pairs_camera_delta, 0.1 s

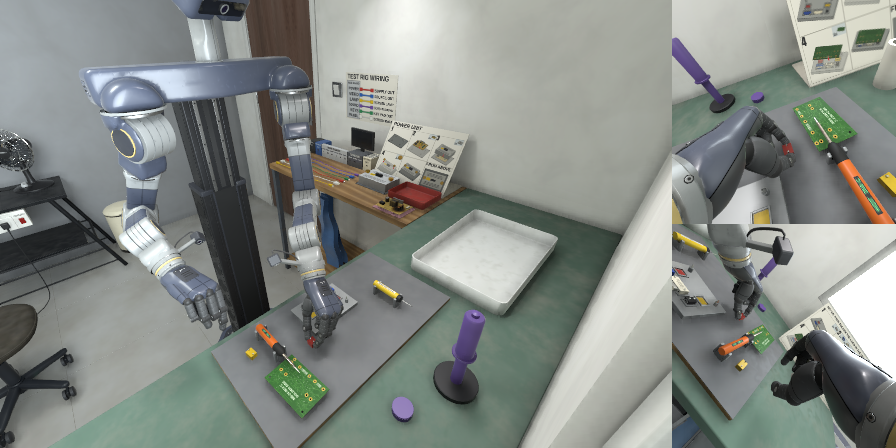R -257 210 641, 23 95 21, 85 -10 -52, 17, tips 15 25 124, 14 70 126, 7 43 74, -10 40 66, -21 39 59. L -53 264 695, -22 95 20, -69 -30 66, 6, tips 15 -31 124, 16 -61 126, 7 -44 68, -10 -41 61, -21 -40 55. Base. Camera 631, -2 -86 -52

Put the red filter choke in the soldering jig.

R: position x=+0 y=+0 z=+0 grip=+1 thumb thumb_x=+0 thumb_y=+0 thumb_z=+0 index index_x=+0 index_y=+0 index_z=+0 middle middle_x=+0 middle_y=+0 middle_z=+0 ring ring_x=+0 ring_y=+0 ring_z=+0 little little_x=+0 little_y=+0 little_z=+0 | L: position x=+3 y=-23 z=+3 rotation rx=-0.2 ry=-5.3 rz=-6.6 grip=-6 thumb thumb_x=+1 thumb_y=-5 thumb_z=-1 index index_x=+1 index_y=+5 index_z=-1 middle middle_x=+0 middle_y=+0 middle_z=+0 ring ring_x=+0 ring_y=+0 ring_z=+0 little little_x=+0 little_y=+0 little_z=+0
